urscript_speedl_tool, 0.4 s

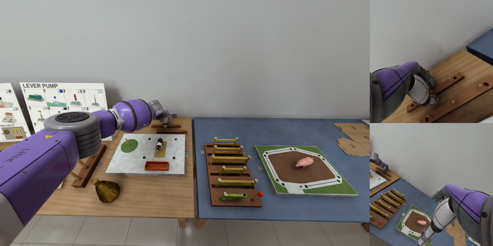R 401 78 118, 0 100 0, 0 0 100, 96, tips 15 -12 123, 21 106 124, 4 106 125, -13 107 122. L -113 534 527, 0 100 0, 0 0 -100, 23, tips 15 -27 125, 24 -65 125, 7 -64 125, -10 -40 66. Base. Head 0 45. Camera 549, 0 70 71, 100 0 0

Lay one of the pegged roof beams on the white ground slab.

speedl(in_tool([0.000, 0.000, 0.000, 0.00, 0.00, 0.00]), a=5) # right
rq_move(0) # right
set_thumb([0.000, 0.000, 0.000]) # right
set_index([0.000, 0.000, 0.000]) # right
set_middle([0.000, 0.000, 0.000]) # right
set_ring([0.000, 0.000, 0.000]) # right
speedl(in_tool([0.000, 0.000, 0.000, 0.00, 0.00, 0.00]), a=5) # left
rq_move(255) # left
set_thumb([0.000, -0.014, -0.001]) # left
set_index([-0.002, 0.015, 0.000]) # left
set_middle([0.000, 0.016, 0.000]) # left
set_ring([0.000, 0.000, 0.000]) # left
set_base([0.000, 0.000, 0.000])
set_head([0.00, 0.00])
